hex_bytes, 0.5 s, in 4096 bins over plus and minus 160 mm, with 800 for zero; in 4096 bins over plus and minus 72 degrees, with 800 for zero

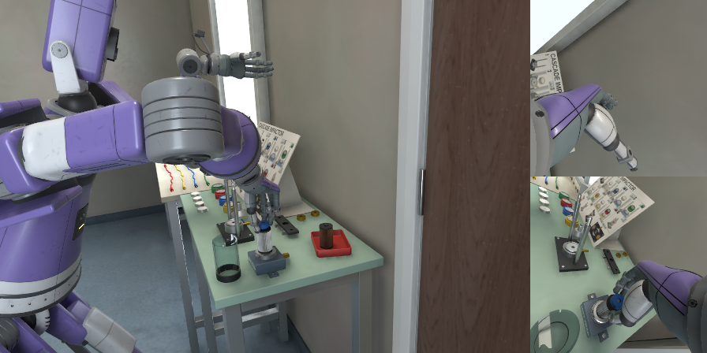R -35 357 812, 0 100 -1, 49 1 87, 34, tips 15 22 124, 24 71 126, 6 71 125, -10 40 66. L -4 -25 1157, 96 -3 -29, -29 -28 -92, 96, tips 15 12 123, 21 -106 124, 4 -106 125, -13 -107 122. Base. Camera 473, -2 28 96, 100 8 0

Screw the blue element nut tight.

7F98107F27F57EF428A57800800800800800800800800800800800800800800800800800800000800800800800800800800800800800800800800800800
